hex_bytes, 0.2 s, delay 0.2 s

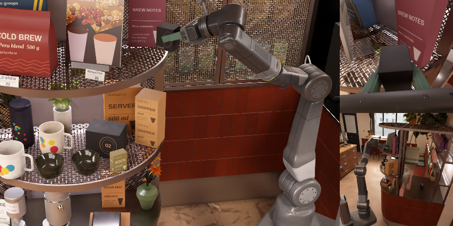R 29 614 1569, -81 42 41, 45 0 89, 49. Camera 2292, 2 50 87, 100 -4 0

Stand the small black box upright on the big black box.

6187297C682380D7EF93E
